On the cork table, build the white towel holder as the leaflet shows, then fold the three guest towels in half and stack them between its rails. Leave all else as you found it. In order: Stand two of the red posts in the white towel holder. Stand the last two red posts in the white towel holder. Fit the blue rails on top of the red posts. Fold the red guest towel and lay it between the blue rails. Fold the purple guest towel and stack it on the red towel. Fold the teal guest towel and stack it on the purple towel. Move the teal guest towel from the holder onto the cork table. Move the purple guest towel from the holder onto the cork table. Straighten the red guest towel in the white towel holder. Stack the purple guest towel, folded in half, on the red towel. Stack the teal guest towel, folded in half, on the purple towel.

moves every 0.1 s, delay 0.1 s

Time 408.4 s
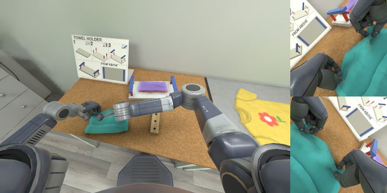C552 R464639324501600498467502595000t516541622i516556623m507545563r490542556l478541551e550581314 L422639325499600497465497406000t518451617i517438622m506456571r490460563l479461556e378586232 E500552

R500500495500499500500t501513495i502487495 L502499495t501490495i503524491m500500498r500499499l500500499
R500500495500499500500t500509497i501490497 L501499496500501500500t503476488i505529487m500500497r500500497
R500500496t500506498i501493498 L501499497t502475487i504526487m500500497r500500497
Rt500504499i501496499 Li504527486m500500497r500500497l501499498
Rt500502500i501498500m500500501r500500501l501499501 Lt503474487m500500497l501499498
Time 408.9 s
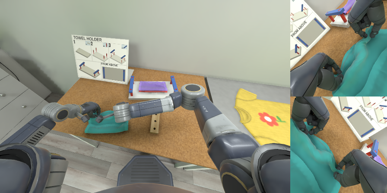C552 R463639322501600498465502594000t516540623i516556624m507545562r490543556l478542551e550582314 L423639323500600497463497407000t517457621i517443623m506457569r490460561l479460556e378585231 E500552

Rt499501500i500499500m500499503r500499502l501499502 Lt503475488i505526487m500500497r500500497l500499498
Rt499500500i500499500m500499504r500499503l501499503 Lt503478490i505524489m500500497r500499497l500500498
Ri499500500m500499504r500499504l501499503 Lt502481492i504521491m500500497l500500498
Rm500499504r500499504l500499503 L500500500t501484494i503518493m500499498l500499498
Rt500499500i500501500m500500504l500499503 L500501500t501489496i503514495m500499498r499499499
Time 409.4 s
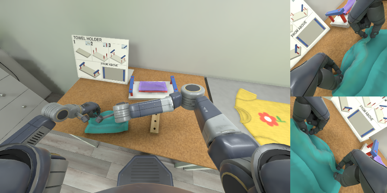C552 R463639322501600498465502594000t515539624i516556625m507544566r490542559l479541554e550582314 L423639323500600497463497407000t516457622i516443624m506456564r490459557l479459552e378585231 E500552

Rr500499502 Lt500493498i501509497
Rm500500503r500500502 Lt500496499i501506498m500499499r499499499
Rr500500502l501500501 Lt499498500i500504499r500499499
L500501499t499500500i500502500m500500501r500499501l500500501
Rt500503500i500497500 Lt500497499i501505499m500501502r500500502
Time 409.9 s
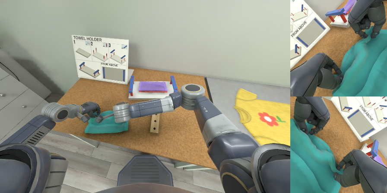C552 R463639322501600498465502594000t515538623i516557625m507543571r490541563l479540557e549582314 L423639323500600498463498407000t516458623i516443624m507455562r490458556l478458551e377585231 E500552

Rt501507498i501493498m500500498r500500498l500500499 L500500499t500493498i501508498r500500501
R501499500t501510497i502491497m500500497r500500497l500500498 Li501508497r500500499
R501499499i502491497m500500497 L500500499m500499499l500500499
Rm500500497r500500497l501501498 Lt500492497i501509497
Rm500500497l501501498
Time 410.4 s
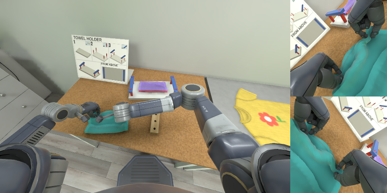C552 R463639322501600498465502594000t516540623i517556625m507544569r490541561l479540556e550581314 L423639323500600497463498407000t516458623i516443625m507456564r490457557l478458552e377585231 E500552

R501494499m500500497r500500497l500501498 L500495499
R501486499502500501500m500500497l500500498 L500486499502500500500
R501480499t500509497i501491497m500500497r500501498l500500498e500489503 L501480499503500499500e497490497
R501479499m500501498l500501498e499487504 L502478498
R501484499r499501499 L502483499
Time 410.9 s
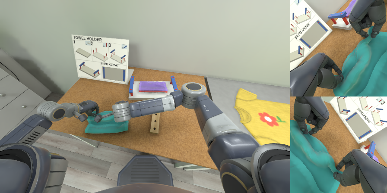C552 R463634322500600500465500594000t516539624i517555625m507544564r490541558l479541552e550579314 L423634323500600500463500407000t516458623i516443625m507455563r490458556l478458551e377583230 E500552

R501492499t500510497m500501499r499501499
L501498499
Rr500501499
hold
hold
Lr500499499
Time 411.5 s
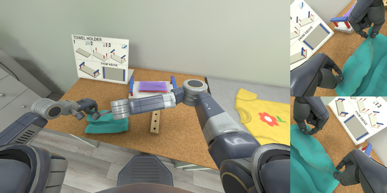C552 R463629322500600500465500594000t516540624i517556625m507545563r490543556l478542551e550577315 L423629323500600500463500407000t516458623i516443625m507455563r490458556l478458551e376580230 E500552

R501501500
hold
hold
hold
R505489499 L505490499i501508497
R509478499t500509497i501492497 L509478500t500493498
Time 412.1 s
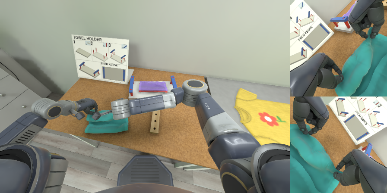C552 R463629322500600500465500594000t516540624i517556625m507545563r490543556l478542551e550577315 L423629323500600500463500407000t516458623i516443625m507455563r490457556l478458551e376580230 E500552

R514466499t500508497 L514465500t500494498i501507498
R518457499e514478504 L518457499
R520452499e516473504 L520452499
R521450499i501493498 L521450499
R521450499 L521450499e495467526
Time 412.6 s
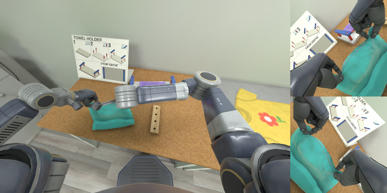C552 R472608322500600500465500594000t516540624i516555625m507545563r490543556l478542551e556568317 L431608323500600500463500407000t516458623i516443625m507455563r490457556l478458551e373571237 E500552

R521451501t500507498 L522450501e496464527
R523452505e508488499 L524452504e500464532
R525454509t500508498e521479497 L526454509e504466537
R528458516500499500500e527475494 L528457516e509465542
R530462522e527483493 L530462522e514474549
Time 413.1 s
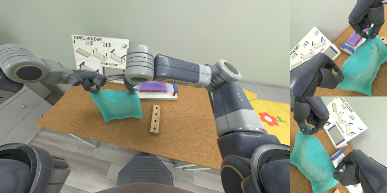C552 R484582325500600500465500594000t515540624i516556625m507545563r490543556l478542551e565557316 L444581326500600500463500407000t516458623i516443625m507455563r490457556l478458551e372552254 E500552

R531470527i501492497e525493493 L530470527e519493557
R530477532e524497492 L529477532e524509562
R528485536e522500492 L529485535500499500500e527508556
R528490538 L529491537
R528494539500499500500 L528495538
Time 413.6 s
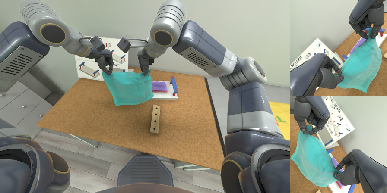C552 R500569342500600500464500593000t515540624i516556625m507545563r490543556l478542551e579552311 L460569343500600499463499407000t516458623i516443625m507455563r490457556l478458551e384548283 E500552

R528498540 L527497539
R526499541 L526499540501499500500
R526499541501500500500e507502497 L525500541e532493527
R526500541e504500498 L525500541
R526499540e500500500 L525499540
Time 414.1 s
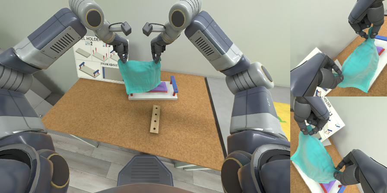C552 R515568365500600499463501593000t515540624i516556625m507545563r490543556l478542551e585554309 L474568365500600499464499407000t516458623i516443625m507455563r490457556l478458551e400544301 E500552

R526499540e496499502 L526499540
R526499540501499500500e494497503 L526499541
R525499540e492496503 L525499540502499500500
R523499537 L523500537
R518500529 L518500530
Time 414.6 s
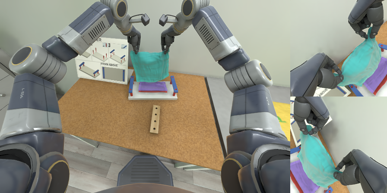C552 R529568388500600499462501593000t515540624i516556625m507545563r490543556l478542551e583553309 L489568387500600499465499406000t516458623i516443625m507455563r490457556l478458551e422542312 E500552

R513499520 L511500521
R506498509 L504499510
hold
R498499498
hold
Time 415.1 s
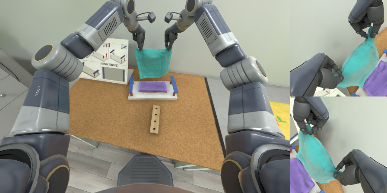C552 R534568396500600500462500593000t515540624i516556625m507545563r490543556l478542551e579551311 L493568395500600500465500406000t516458623i516443625m507455563r490457556l478458551e434542315 E500552

L500500499
hold
R499499498
R498499498
hold
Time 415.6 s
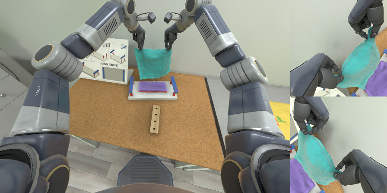C552 R534568396500600500463500593000t515540624i516556625m507545563r490543556l478542551e579551311 L493568395500600500465500406000t516458623i516443625m507455563r490457556l478458551e434542315 E500552

hold
hold
hold
hold
hold
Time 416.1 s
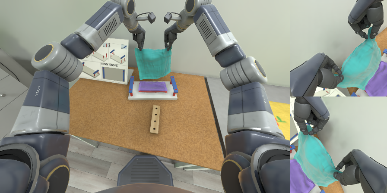C552 R534568396500600500463500593000t515540624i516556625m507545563r490543556l478542551e579551311 L493568395500600500465500406000t516458623i516443625m507455563r490457556l478458551e434542315 E500552

hold
hold
hold
hold
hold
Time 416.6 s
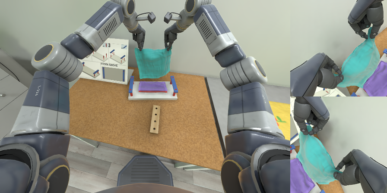C552 R534568396500600500463500593000t515540624i516556625m507545563r490543556l478542551e579551311 L493568395500600500465500406000t516458623i516443625m507455563r490457556l478458551e434542315 E500552

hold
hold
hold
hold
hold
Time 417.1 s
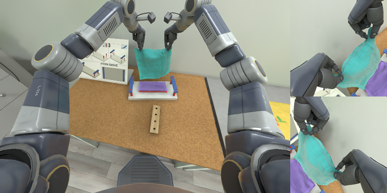C552 R534568396500600500463500593000t515540624i516556625m507545563r490543556l478542551e579551311 L493568395500600500465500406000t516458623i516443625m507455563r490457556l478458551e434542315 E500552

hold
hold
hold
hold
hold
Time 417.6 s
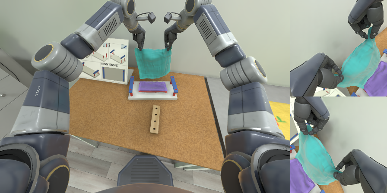C552 R534568396500600500463500593000t515540624i516556625m507545563r490543556l478542551e579551311 L493568395500600500465500406000t516458623i516443625m507455563r490457556l478458551e434542315 E500552

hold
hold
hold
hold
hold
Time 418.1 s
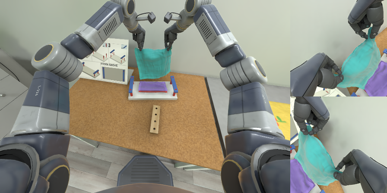C552 R534568396500600500463500593000t515540624i516556625m507545563r490543556l478542551e579551311 L493568395500600500465500406000t516458623i516443625m507455563r490457556l478458551e434542315 E500552

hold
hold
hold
R501511499500501500500 L501507500
R502523499 L502516502500501500500
R503530500500502500500 L503523503500503500500
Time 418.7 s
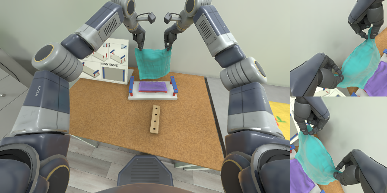C552 R534570396500600500463500593000t515540624i516556625m507545563r490543556l478542551e579553311 L494569395500600500465500406000t516458623i516443625m507455563r490457556l478458551e434542315 E500552

R503532500500503500500 L503526503500503500500
R503534497500503500500e508520496 L503527501500502500500
R502533493e511519494 L503526496500502500500e496512501
R502528485 L502524485
R501524476501498500500 L500522473500498500500
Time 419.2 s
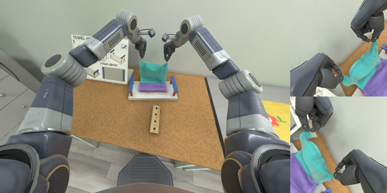C552 R535588395500600500467500594000t515540624i516556625m507545563r490543556l478542551e584563309 L496583396500600500461500408000t516458623i516443625m507455563r490457556l478458551e433550316 E500552

R500522470500497500500 L499521466500497500500
R499520468500497500500 L499521463500497500500
R499520468500497500500 L500520463500496500500e481507494
R500520468499496500500 L500520463500496500500e483506494
R500520468499496500500 L500520463500497500500e485506494
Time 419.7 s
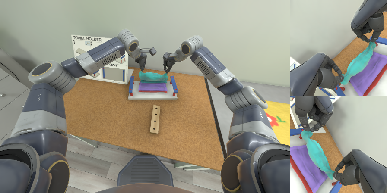C552 R535600380500600501463499593000t515540624i516556625m507545563r490543556l478542551e595576300 L496595380500600500466500406000t516458623i516443625m507455563r490457556l478458551e420556313 E500552

R499520468500497500500e514517482 L500520463499497500500e487508494
R499520468500497500500 L500520464499497500500e489508496
R500519468499496500500 L500520464500497500500
R500521467499496500500 L500521463500497500500
R500519469500497500500 L499519464499497500500
